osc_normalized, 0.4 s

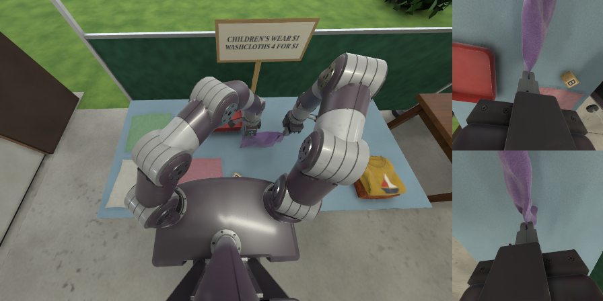R 406 -322 162, 2 -1 -100, 100 1 2, 3. L 399 -123 162, 1 0 -100, -100 -1 -1, 2. Base. Camera 2 -3 841, 42 -1 -91, -3 -100 0

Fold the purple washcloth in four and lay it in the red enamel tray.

[-0.240, 0.308, 0.021, 0.008, 0.041, -0.023, 0.91, -0.233, 0.304, 0.022, 0.027, 0.034, -0.025, 1.00, 0.000, 0.000, 0.000]
